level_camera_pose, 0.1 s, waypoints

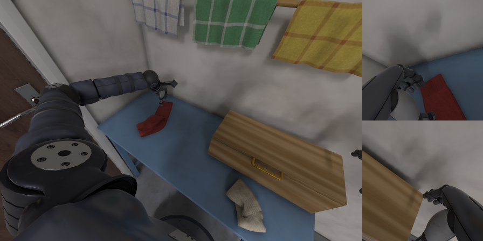R 471 352 140, 0 100 0, 57 0 82, 96, tips 15 -12 123, 21 106 124, 4 106 125, -13 107 122, -28 104 102. L -105 516 622, 0 100 -3, -14 -3 -99, 52, tips 15 -13 124, 21 -80 125, 4 -80 125, -13 -81 122, -28 -83 109. Base. Head 35 48. Camera 585, 0 74 67, 100 0 0
R618588285500600500557500582096t500500500i500500500m500500500r500500500l500500500 L474629406500600497486497401052t500500500i500500500m500500500r500500500l500500500 B500500500 E500500

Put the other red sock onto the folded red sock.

L476633411500600499479499402052l500499500 E499500
